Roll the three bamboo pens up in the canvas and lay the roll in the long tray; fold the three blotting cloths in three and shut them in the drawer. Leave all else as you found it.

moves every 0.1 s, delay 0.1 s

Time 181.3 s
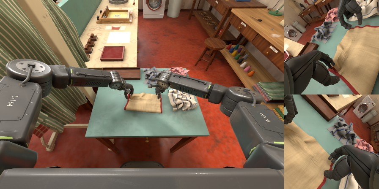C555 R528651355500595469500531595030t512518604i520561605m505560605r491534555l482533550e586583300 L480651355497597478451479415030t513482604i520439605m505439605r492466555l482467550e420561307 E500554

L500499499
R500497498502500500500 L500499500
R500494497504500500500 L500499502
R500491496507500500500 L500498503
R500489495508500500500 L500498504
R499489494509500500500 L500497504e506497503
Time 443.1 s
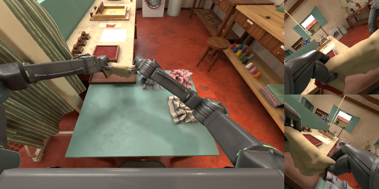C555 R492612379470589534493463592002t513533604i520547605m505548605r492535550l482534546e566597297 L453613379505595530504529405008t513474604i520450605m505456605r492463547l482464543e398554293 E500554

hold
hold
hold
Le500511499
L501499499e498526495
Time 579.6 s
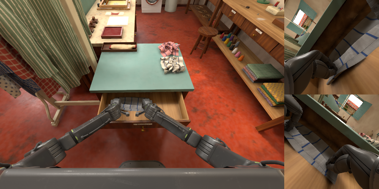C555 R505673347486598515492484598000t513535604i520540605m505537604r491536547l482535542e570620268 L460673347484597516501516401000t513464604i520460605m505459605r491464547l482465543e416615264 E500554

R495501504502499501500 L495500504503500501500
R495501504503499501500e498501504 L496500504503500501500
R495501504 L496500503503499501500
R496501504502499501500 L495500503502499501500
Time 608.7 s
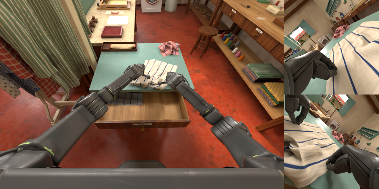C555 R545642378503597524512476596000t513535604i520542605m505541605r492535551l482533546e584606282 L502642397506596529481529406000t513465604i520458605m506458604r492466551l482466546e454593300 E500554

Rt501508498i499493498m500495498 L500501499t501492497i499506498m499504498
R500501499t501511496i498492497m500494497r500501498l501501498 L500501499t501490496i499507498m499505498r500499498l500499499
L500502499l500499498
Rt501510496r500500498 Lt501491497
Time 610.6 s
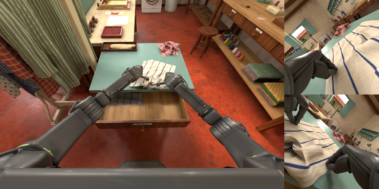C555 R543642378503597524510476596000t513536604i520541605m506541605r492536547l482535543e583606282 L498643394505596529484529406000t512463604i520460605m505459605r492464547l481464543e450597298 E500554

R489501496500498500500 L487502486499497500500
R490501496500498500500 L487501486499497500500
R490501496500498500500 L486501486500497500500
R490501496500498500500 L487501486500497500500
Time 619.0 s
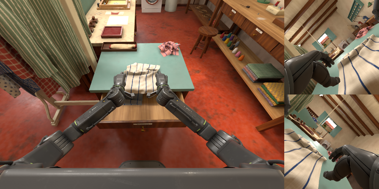C555 R526631368500578562500438578040t512513605i520566605m505566605r492534556l482533549e580616269 L474631368499578563501563422042t513488604i520433605m505433605r492466555l482467550e421615268 E500554

R498511467512499500500e503510468 L500511467512500500500
R499508480508500500500 L501508480508500500500
hold
R500501497501500500500 L500501497
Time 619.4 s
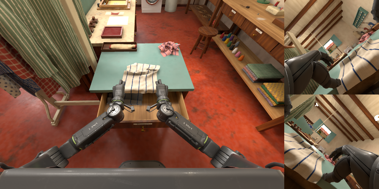C555 R526634358499569573499427569047t512510604i520569605m505569605r492534556l482533550e582620258 L473634357499568573501573432048t513491604i520431605m505430605r492466555l482467550e419619256 E500554

hold
hold
R500500499t500498500i500502500m500502500 L500500499t500502500i500498500m500498500
R499502500t500492500i500508500m500508500 L499502499t500508500i500492500m500492500
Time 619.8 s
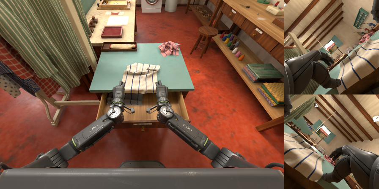C555 R526634357499567574499426567047t512509604i520570605m505569605r492534556l482533550e582620257 L473635356499566575501575434048t513491604i520430605m505430605r492466555l482467550e419619255 E500554

R498504500m500508500 L497504500
R498506500 L496505500
R498506499 L496506500
R498506499 L497506499
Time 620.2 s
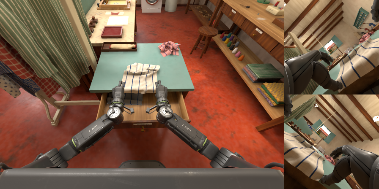C555 R525636357499567574499426567063t512502605i520577605m505577605r492534556l482533550e581621257 L472636356499566575501575434063t513498604i520423605m505423605r492466555l482467550e419619255 E500554

R498506499 L497506499
R497507499 L496505499
R497507499 L496505500
R497506499 L496505500
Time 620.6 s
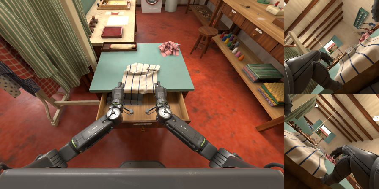C555 R524638357499567574499426567063t512502604i520577605m505577605r492534556l482533550e580621256 L471639356499566575501575434064t513499604i520423605m505423605r492466555l482467550e419619255 E500554

R498506500 L497506500
R498506500 L497506499
R498506500 L498506499
R499506499t500498500i500501500m500501500 L498506500499500500500t500501500i500499500m500499500
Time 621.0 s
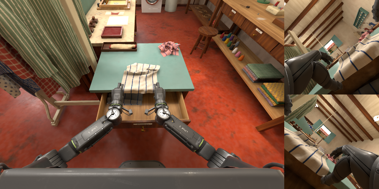C555 R524641357499567574499426567063t512502604i520577605m505577605r492534556l482533550e579622256 L470641356499566575501575434064t513499604i520423605m505423605r492466555l482467550e419619254 E500554

R499506499 L498506500
R499507500 L498506500t500501500
R499507500 L499505500
R500506501 L499506501
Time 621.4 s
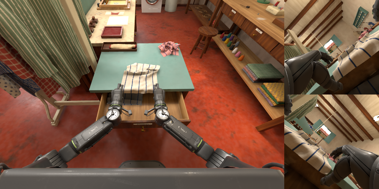C555 R523643357499567574499426567066t512500604i520578605m505578605r492534556l482533550e578622256 L469643356499567574501574433065t513500604i520422605m505422605r492466555l482467550e419619254 E500554

R500506501 L500506502
R500506502 L500505502
R500506503 L500505503
R500505503 L500505503
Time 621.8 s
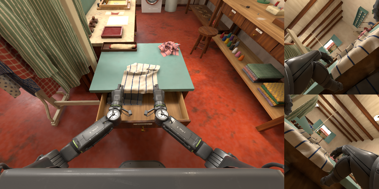C555 R523645358499567574499426567066t512500604i520578605m505578605r492534556l482533550e576622256 L469645357499567574501574433066t513500604i520422605m505422605r492466555l482467550e420619254 E500554

R500504504 L500505504
R500503505 L500504504
R500503505 L500504505
R501503505 L500503505
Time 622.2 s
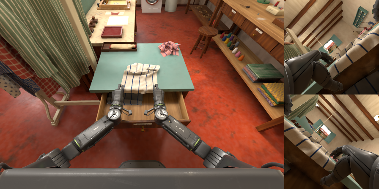C555 R523647359499567574499426567066t512500604i520578605m505578605r492534556l482533550e575622257 L469647359499567574501574433066t513500604i520422605m505422605r492466555l482467550e421620255 E500554

R500503505 L500502505
R500502506 L500501505
R500501506 L500500506
R500499506 L500500507
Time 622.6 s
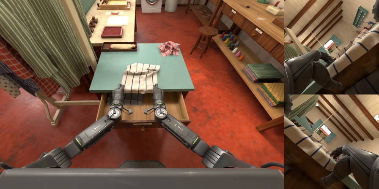C555 R523648362499567574499426567066t512500604i520578605m505578605r492534556l482533550e574622259 L469648361499567574501574433066t513500604i520422605m505422605r492466555l482467550e422620256 E500554

R500499506 L500499507
R500499506 L500499506
R500499506 L500500506
R500500506 L500500506
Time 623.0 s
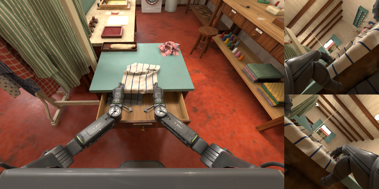C555 R523648364499567574499426567066t512500604i520578605m505578605r492534556l482533550e573622260 L469648363499567574501574433066t513500604i520422605m505422605r492466555l482467550e423620258 E500554

R500500506 L500499506
R500499506 L500499506
R500499506 L500499506
R501499505 L501499504
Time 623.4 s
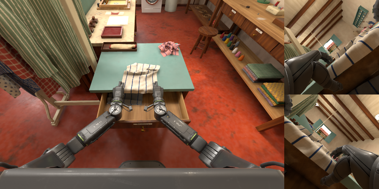C555 R523648367499567574499426567066t512500604i520578605m505578605r492534556l482533550e572621262 L469648366499567574501574433066t513500604i520422605m505422605r492466555l482467550e424619260 E500554

hold
hold
R500499499
hold
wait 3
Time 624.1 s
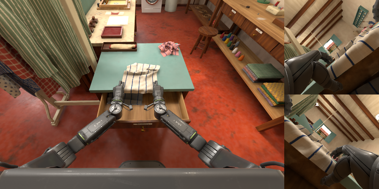C555 R523648368499567574499426567066t512500604i520578605m505578605r492534556l482533550e572621263 L469648367499567574501574433066t513500604i520422605m505422605r492466555l482467550e424619261 E500554

hold
L500500500
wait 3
R500498498t500504500i500497500m500496500 L501498498t500495500i500504500m500504500
R500497498501500500500t500505500i500495500m500495500 L501496498t500493500i500506500m500505500
R500496497t500505500i500495500m500495500 L500495497i500506500m500505500e495498501
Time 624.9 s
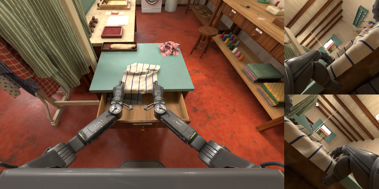C555 R523648368499567574499426567063t512501604i520577605m505576605r492534556l482533550e572621263 L469648367499567574501574433062t513498604i520424605m505424605r492466555l482467550e425619261 E500554

R500495496t500507500i500493500m500495500e504499501 L500494496t500496500i500502500m500502500
R500494495t500505500m500495500 L500494495501501500500t500492500i500504500m500504500r500500499l501500499
R500494495t500505500i500495500m500495500 L501494495t500495500i500505500m500505500r500501500l501500500
R500494495t500504500i500496500m500495500 L500494495t500500501i500505500m500505500
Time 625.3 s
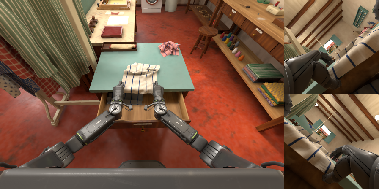C555 R523647367499567574499426567050t512507604i520570605m505571605r492534556l482533550e573621263 L469647366499567574501574433053t513493604i520428605m505427605r492466555l482467550e423619261 E500554

R500494496t500504500 L500493496t500502500i500504500m500505500r500500501
R501494496t500504500i500498500r500500499 L500494496t500495500i500501500m500501500
R500494496t500501500i500498500m500498500r500499500 L500494495t501490499i500503500m500502500r500500498l500500498
R501494495t500504500i500495500m500495500 L500494495t500499500i500502500m500502500r499500500l499500500
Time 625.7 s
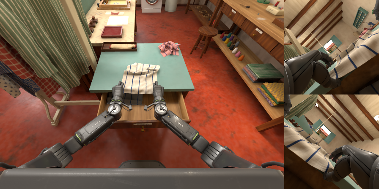C555 R523645365499567574499426567042t512512604i520566605m505566605r492534556l482533550e574621262 L469645365499567575500575433046t512491605i520433605m505433605r492466556l483467550e422619260 E500554

R500493495t500504500i500495500 L500494495t500497500i500505500m500505500r500500501
R500493495t500505500m500496500 L500493495t500497500i500505500m500505500r500500501l500500501
R500494496t500502500m500499500 L500494496m500504500
R500495496t501506499i500497499m500497499r500501498l500501499 L500494496t500499500i500501500m500501500
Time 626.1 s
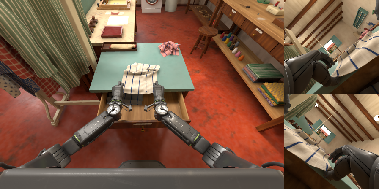C555 R523643364499567574499426567032t512516604i520561605m505561605r492533556l482532550e575621261 L469643363499567575500575433034t513484604i520439605m505438605r492466556l482467550e421618259 E500554

R500496497t500501500i500499500m500499500r500501500l500500501 Lt500495499i500503499m500503499r500500499l500500499
Rt500505500i500497500m500497500r500500499l500501500 L500497498t499500500i500501500m500501500r500499500l501500500
Rt500499501i500501501m500501501r500500501l500500501 Lt500495500i500502500m500502500r500500499
Rt500499500i500501500 Lt500501501i500498501m500499501r500500501l500500501
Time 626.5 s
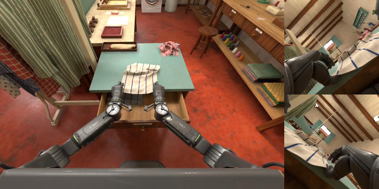C555 R523642363499567574499426567026t513520604i520559605m505559605r492534555l482533550e576621261 L469641363499567575500575433029t513482604i520441605m505440605r492466555l482467550e420618258 E500554

hold
Lm500499500
hold
Rt500503500i500498500m500497500 Lt500496500i500504500m500503500
R501499497500500501500t500505500i500495500m500494500 L501500497500499500500t500494500i500506500m500505500
R501500496 L501501496t500494500i500506500
R501501495t500504500i500495500m500494500 L501502495t500494500i500506500m500505500
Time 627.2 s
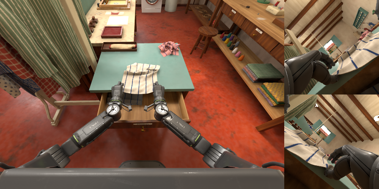C555 R523642363499567574499426567027t513519604i520559605m505559606r492534556l482533550e576621260 L469641363499567575500575433027t513480605i520441606m505441605r492466556l482467550e420618258 E500554

R500502495t500504500i500495500m500494500 L500502495t500495500i500506500m500505500
R500502496i500495500m500494500 Lt500495500i500506500m500505500
Rt500504500i500495500m500494499 Lt500495500i500506500m500505500
Rt500504500i500495500m500494499 L500500499t500494500i500507500m500505500
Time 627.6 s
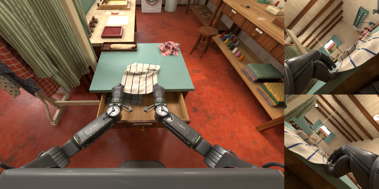C555 R523642362499567574500426567014t513525604i520552605m505550606r492534556l482533550e576621259 L470642361499567575501575433012t513473605i520449606m505448605r492466556l482467550e420619257 E500554

Rt500504500i500495500m500495500 Lt500494500i500507500m500505500
Rt500504500i500495500m500495500 Lt500494500i500507499m500505500
Rt500504500i500495500m500495500 Lt500494500i500507498m500505500
Rt500505500i500495500m500495500 Lt500492499m500505500
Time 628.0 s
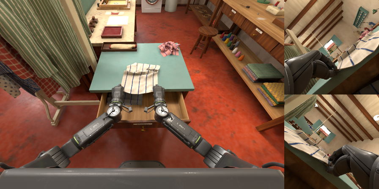C555 R523642362499567574500426567004t513529604i520547605m505545605r492534556l482533550e576621259 L469642361499567575501575433001t513467605i520456606m505453605r492466556l482467550e420619257 E500554

Rt500505500i500494499m500495500 Lm500506499
Rt500507499i500494498 Lt500494498i498503499m500506499
Rt500509499 Lt501487497i497507498m500504498r500500499l501500499
Rt500511497i498496499m499494497 Lt502480493i496510496m499506496r500500497l501500498
